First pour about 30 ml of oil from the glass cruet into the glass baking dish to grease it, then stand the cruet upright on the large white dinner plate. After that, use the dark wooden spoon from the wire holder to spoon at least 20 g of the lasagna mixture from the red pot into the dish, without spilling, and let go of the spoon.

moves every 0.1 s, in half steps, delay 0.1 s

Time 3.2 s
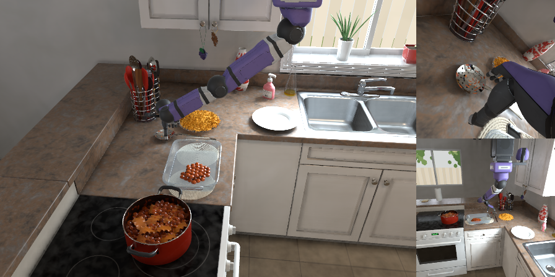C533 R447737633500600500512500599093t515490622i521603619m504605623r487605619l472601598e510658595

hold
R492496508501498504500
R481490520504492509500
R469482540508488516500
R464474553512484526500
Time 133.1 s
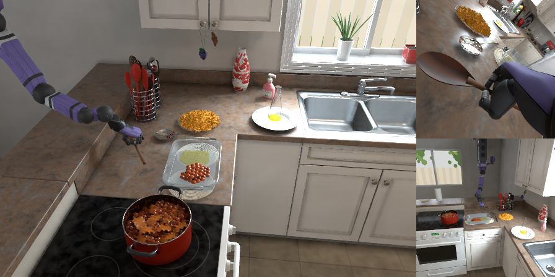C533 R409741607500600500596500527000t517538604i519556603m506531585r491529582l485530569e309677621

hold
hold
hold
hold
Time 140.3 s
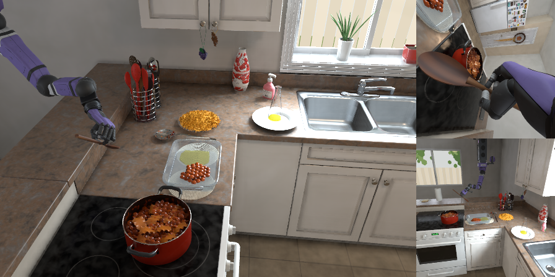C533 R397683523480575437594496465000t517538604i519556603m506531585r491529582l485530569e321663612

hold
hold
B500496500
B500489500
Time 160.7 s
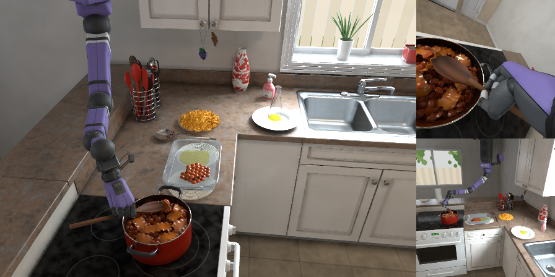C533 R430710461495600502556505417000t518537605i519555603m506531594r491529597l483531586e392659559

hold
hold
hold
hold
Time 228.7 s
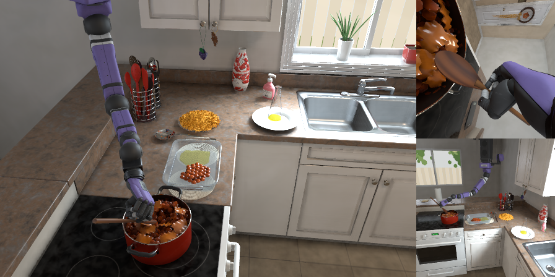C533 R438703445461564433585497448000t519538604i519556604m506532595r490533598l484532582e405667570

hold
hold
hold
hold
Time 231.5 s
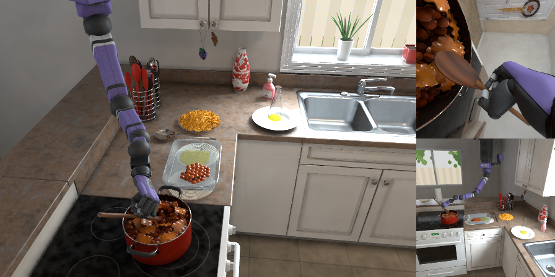C533 R441707452456563437581499442000t519538604i519556604m506532595r490533598l484532582e408671576

R510524517
R508524516502500499500
R509524515504500499500
R509520513505500497500
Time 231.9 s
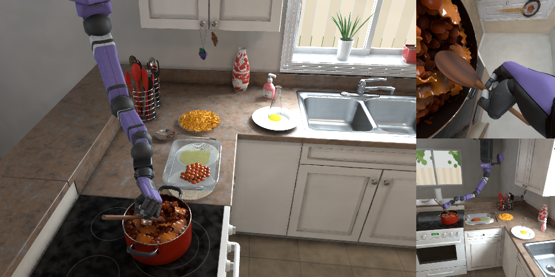C533 R443712456457565438581499442000t519538604i519556604m506532595r490533598l484532582e409672578

R509520515
R508522516502500499500
R509522515502500499500
R507522514505500497500
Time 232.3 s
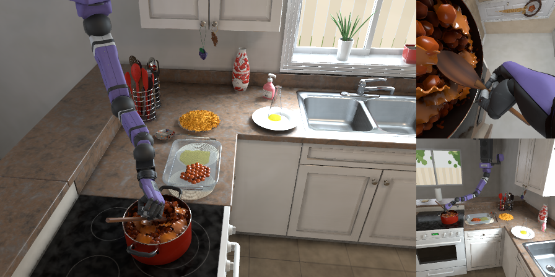C533 R444716459458567439581499442000t519538604i519556604m506532595r490533598l484532582e409673580

R509522515
R508522516503500497500
R510518517503500497500
R508516516505500497500
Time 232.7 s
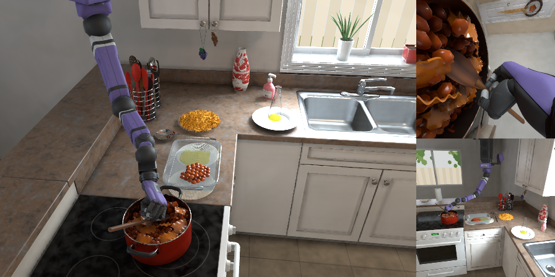C533 R446720462459570441581499442000t519538604i519556604m506532595r490533598l484532582e409674581

R509512515507500498500
R510512519507500496500
R512512519507500496500
R511514521507500498500
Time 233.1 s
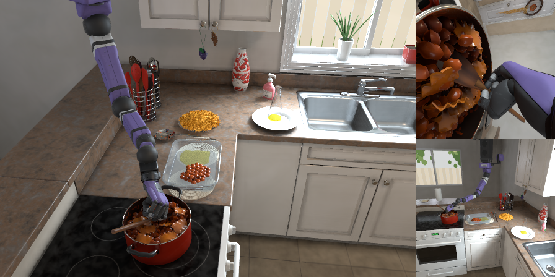C533 R448723464460573444581499442000t518538604i519556604m506532595r490533598l484532582e409675582

hold
hold
R504506507
hold
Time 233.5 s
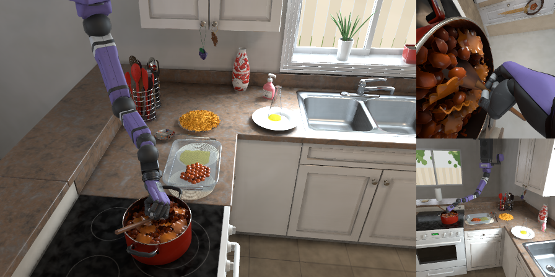C533 R449724466461575446581500441000t518538604i519556604m505532595r490533598l484532582e409676583

hold
R502506507500500500500
hold
hold
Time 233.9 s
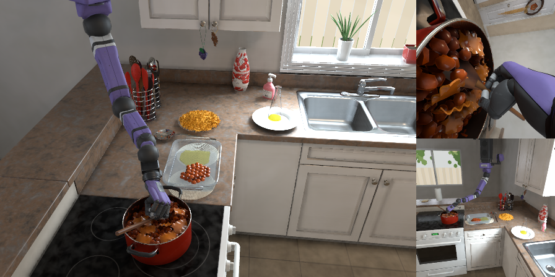C533 R449724467461575446581500442000t518538604i519556604m505532595r490533598l484532582e409676583

hold
hold
hold
hold
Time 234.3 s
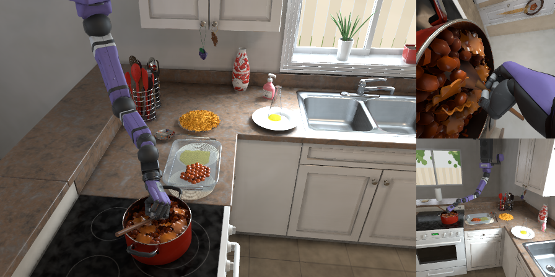C533 R449724467462575446581500442000t518538604i519556604m505532595r490533598l484532582e409676583

hold
hold
hold
hold
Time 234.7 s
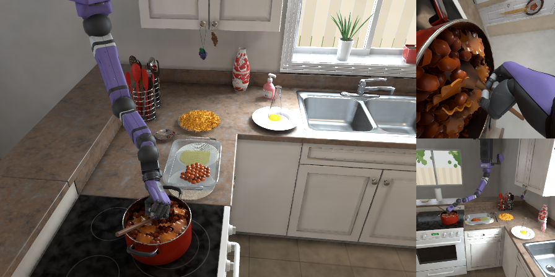C533 R449724467462575446581500442000t518538604i519556604m505532595r490533598l484532582e409676583

hold
hold
hold
hold
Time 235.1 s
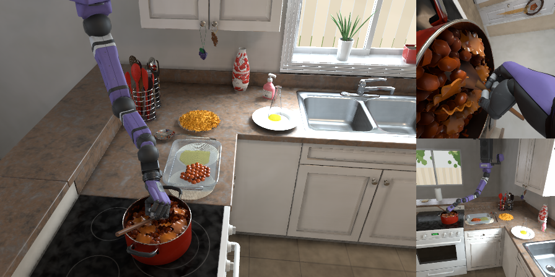C533 R449724467462575446581500442000t518538604i519556604m505532595r490533598l484532582e409676583

hold
hold
hold
hold
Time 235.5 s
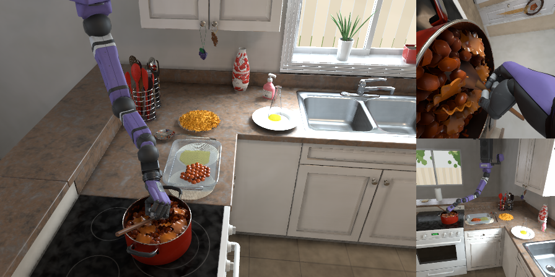C533 R449724467462575446581500442000t518538604i519556604m505532595r490533598l484532582e409676583

hold
hold
hold
R502500500505498497500
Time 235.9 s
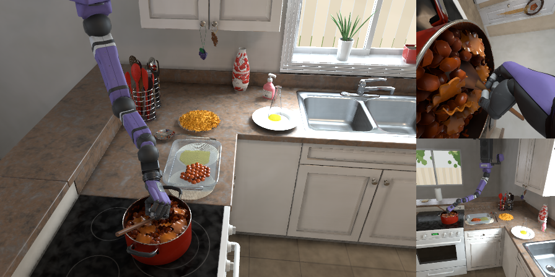C533 R449724467462575446581500442000t518538604i519556604m505532595r490533598l484532582e409676583

R502500500510496494500
R500500498512496493500
R500502500513496491500
R499500498515496491500
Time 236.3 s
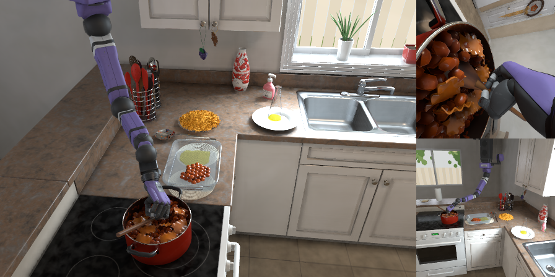C533 R449724467465579449582500443000t518538604i519556604m505532595r490533598l484532582e407675582

R499500498515498491500
R499500498515498491500
R499500498515498491500
R497500497512498493500
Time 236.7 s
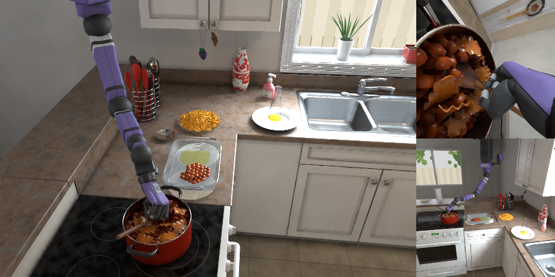C533 R449725467471585457584501445000t518538604i519556604m505532595r490533598l484532582e405673578

R499500498510498494500
R498500500507500496500
hold
hold
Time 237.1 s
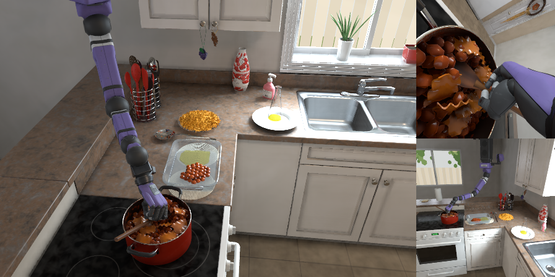C533 R448725466475589463584501446000t518538604i519556604m505532595r490533598l484532582e404671574

hold
hold
hold
hold
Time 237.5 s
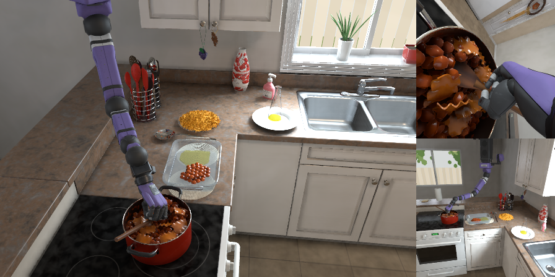C533 R449725466475590463584501446000t518538604i519556604m505532595r490533598l484532582e404671574

hold
hold
hold
hold
